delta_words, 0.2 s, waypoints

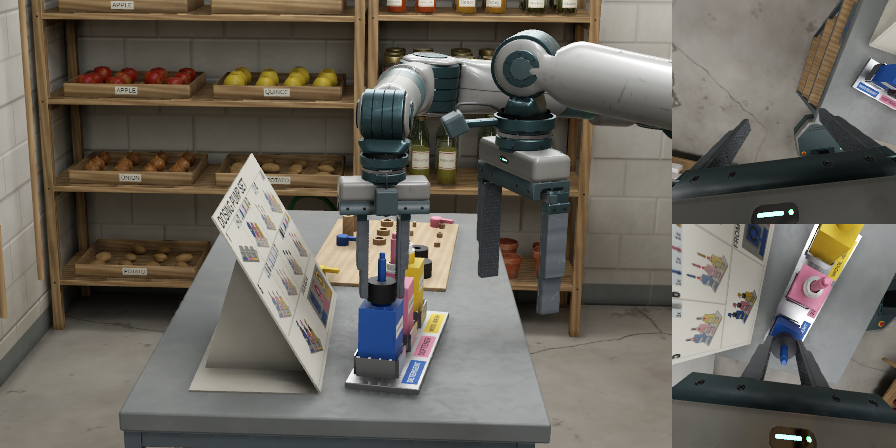R 70 539 1561, 0 100 0, 100 0 7, 41. L 215 425 1249, 0 100 0, -36 0 93, 128. Base. Camera 679, 0 27 96, 100 0 0

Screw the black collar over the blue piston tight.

R right 0 cw 36 close 9 L right 0 tipaway 0 B500500500
